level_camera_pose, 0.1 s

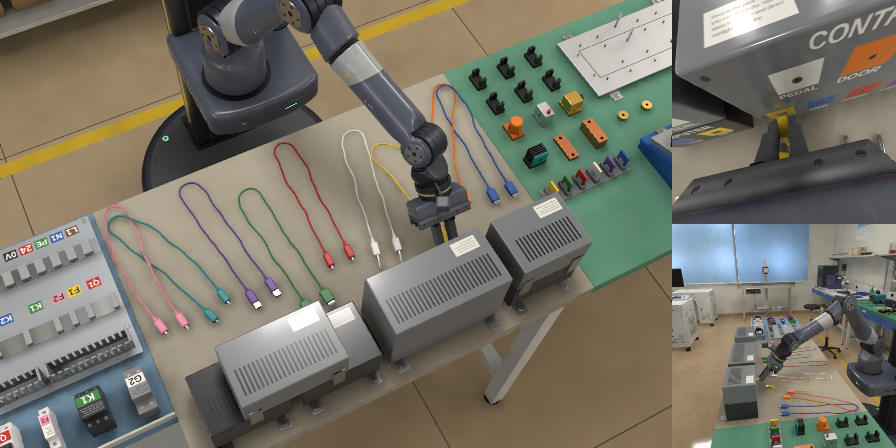R 252 1452 737, 28 78 -57, -90 -1 -44, 15. Base. Camera 1503, 2 88 48, 100 -2 0
R563863434528578443410499456015 B500500500

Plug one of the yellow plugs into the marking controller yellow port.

R565863431528577443410500455000
